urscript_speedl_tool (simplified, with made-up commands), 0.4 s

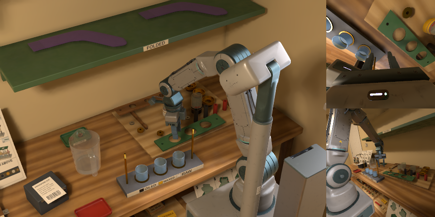R 41 1207 1446, 11 99 -3, 26 0 97, 40. Base. Camera 1328, -1 60 80, 100 1 0

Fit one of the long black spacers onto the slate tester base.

speedl(in_tool([0.005, 0.229, -0.005, -0.05, -0.32, -0.28]), a=5)
rq_move(180)
set_base([0.000, 0.000, 0.000])
